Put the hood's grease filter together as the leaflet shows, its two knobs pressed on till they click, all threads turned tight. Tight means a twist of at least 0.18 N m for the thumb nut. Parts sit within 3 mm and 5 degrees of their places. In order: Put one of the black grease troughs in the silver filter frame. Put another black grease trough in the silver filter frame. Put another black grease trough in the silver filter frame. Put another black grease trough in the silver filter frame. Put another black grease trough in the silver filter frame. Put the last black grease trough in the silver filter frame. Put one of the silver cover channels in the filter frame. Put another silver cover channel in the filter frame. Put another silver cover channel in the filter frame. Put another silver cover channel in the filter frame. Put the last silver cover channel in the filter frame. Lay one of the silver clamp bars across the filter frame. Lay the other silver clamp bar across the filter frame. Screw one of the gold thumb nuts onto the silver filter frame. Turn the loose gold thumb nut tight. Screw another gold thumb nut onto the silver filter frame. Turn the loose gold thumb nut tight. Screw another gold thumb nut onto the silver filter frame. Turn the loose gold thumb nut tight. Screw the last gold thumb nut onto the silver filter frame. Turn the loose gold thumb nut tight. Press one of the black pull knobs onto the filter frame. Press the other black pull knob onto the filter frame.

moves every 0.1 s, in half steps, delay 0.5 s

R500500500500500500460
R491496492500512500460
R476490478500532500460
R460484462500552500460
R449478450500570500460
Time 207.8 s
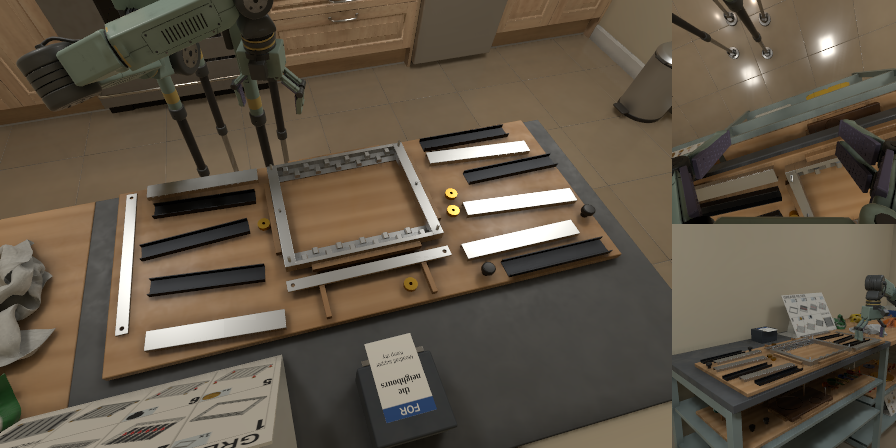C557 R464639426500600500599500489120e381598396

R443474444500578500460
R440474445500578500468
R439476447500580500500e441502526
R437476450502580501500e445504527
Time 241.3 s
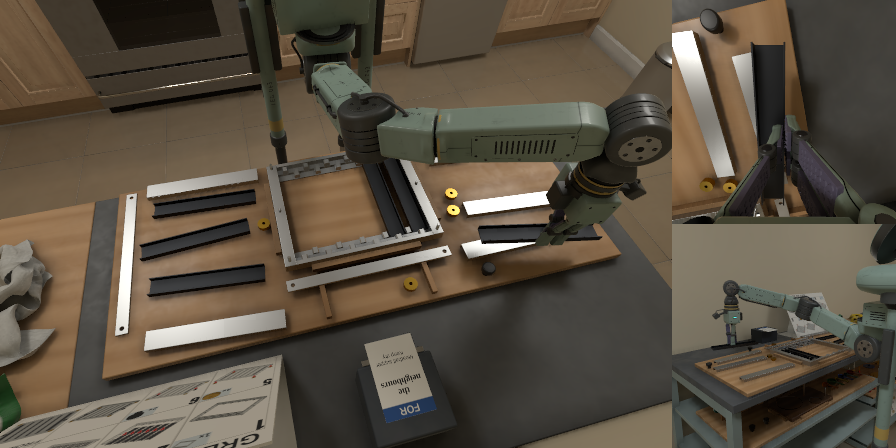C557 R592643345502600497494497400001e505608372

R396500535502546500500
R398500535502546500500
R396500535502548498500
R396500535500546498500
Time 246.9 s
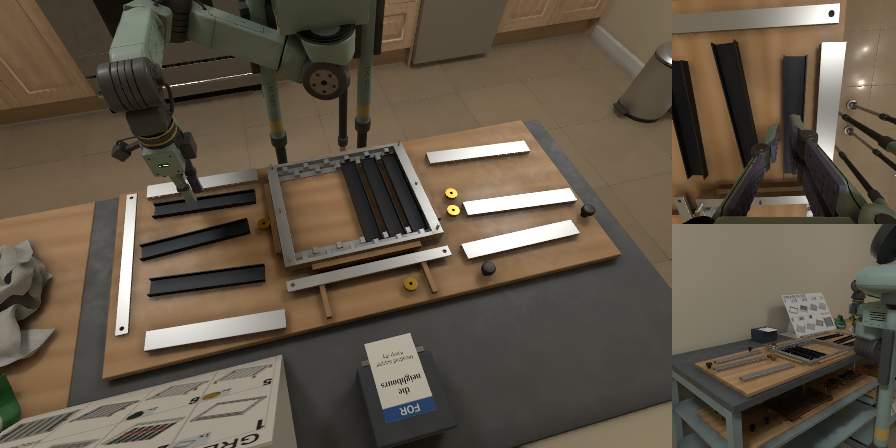C557 R428644369500600500482500598012e411602456

R502538500
R500530500
R500516500
hold
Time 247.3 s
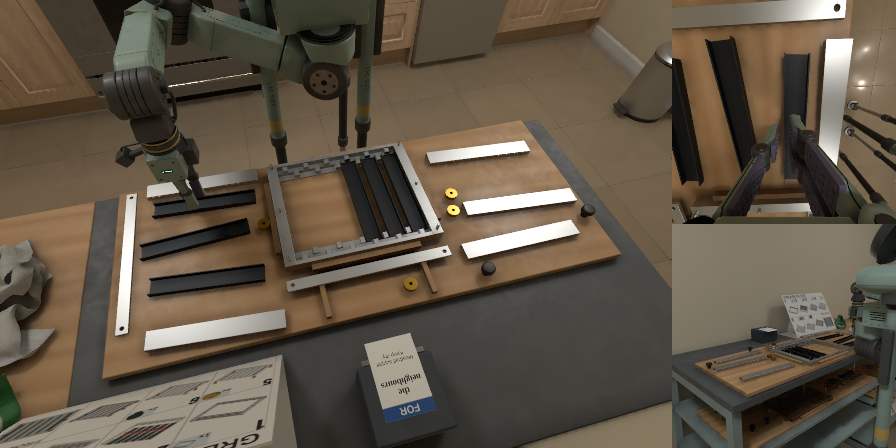C557 R428650369500600500481500598012e410604456

hold
R500500500500500500488
R500500500
hold
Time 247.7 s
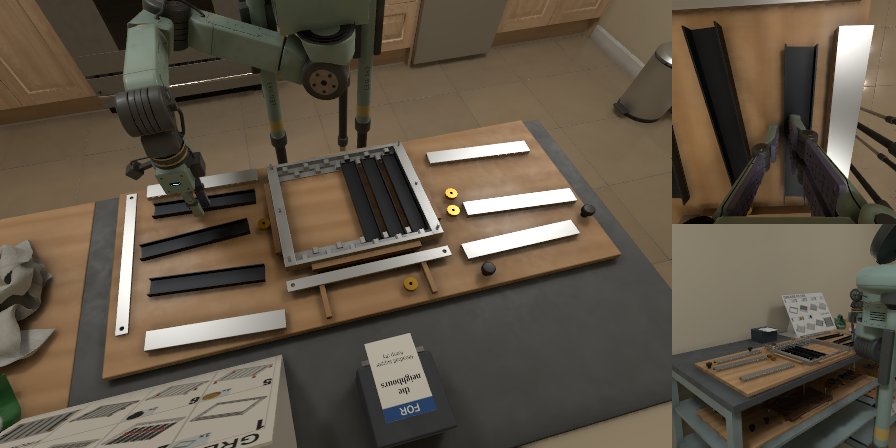C557 R428656369500600500481500598012e409607456

hold
hold
hold
hold
hold
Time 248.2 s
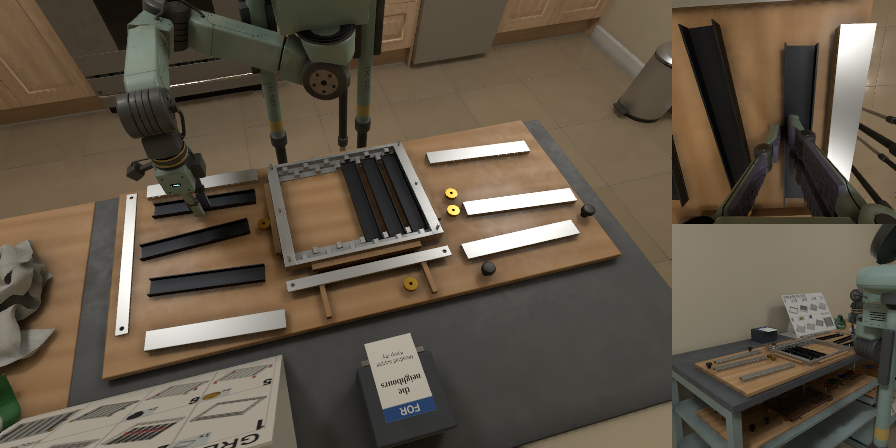C557 R428656369500600500482500598005e409607456

hold
hold
R500470500
R504444501500496500500
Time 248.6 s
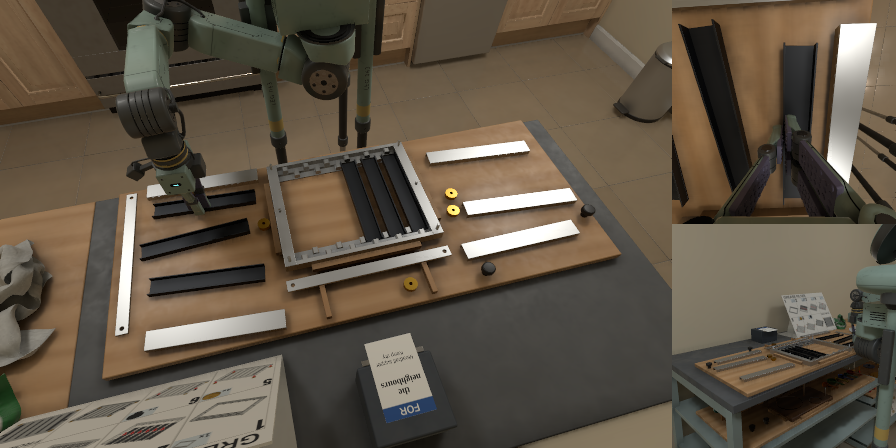C557 R428656369500600500481500598001e409607456

R523438499500480500500
R544448497500464502500
R556470496500454502500
R560490497500450502500e497508475
R558498496498450500500e495516474
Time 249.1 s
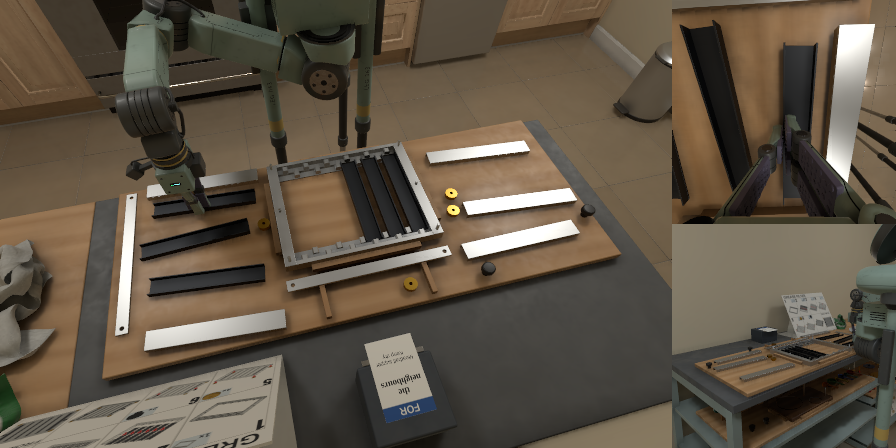C557 R428654369500600500481500598001e409606456

R560500497498448500500e496516472
R560502497498448500500
R560500496498450502500
R558500496498450502500
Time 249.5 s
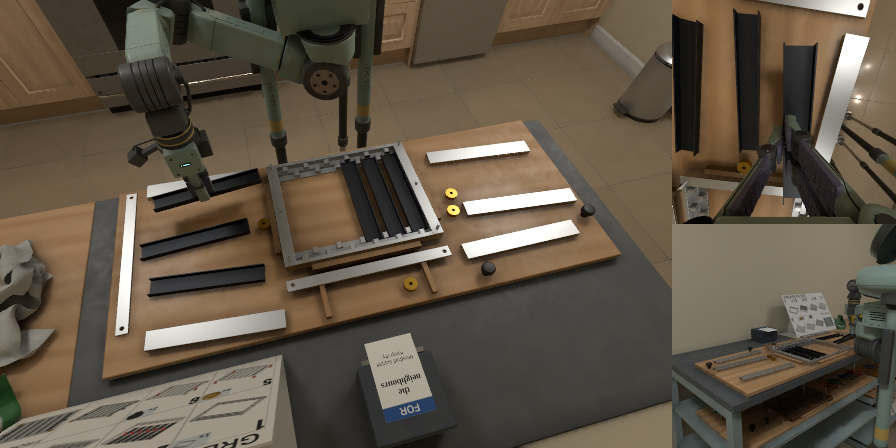C557 R436643368499600499459501591001e411602453

R560500496498450500500
R558500496500452500500
R560500497498448502500
R558500496498450502500
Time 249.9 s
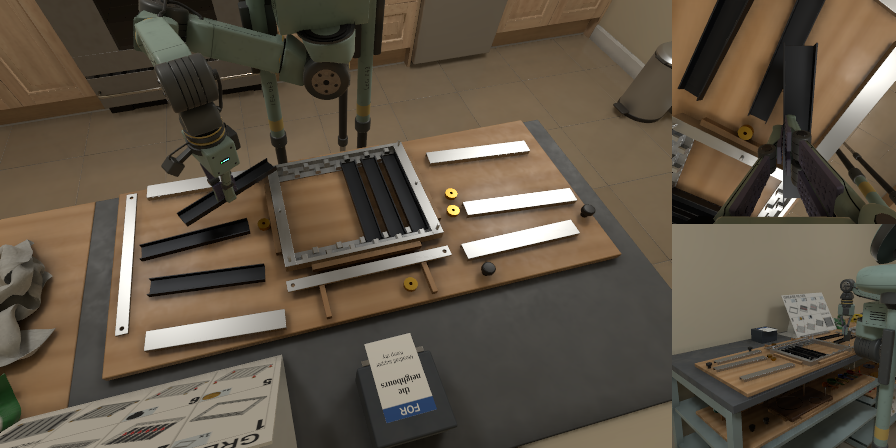C557 R451643367499600497425501566001e410606446

R558500498498450500500
R560500496498450500500
R558502496498452500500e514496462
R549514498500458502500e513484476
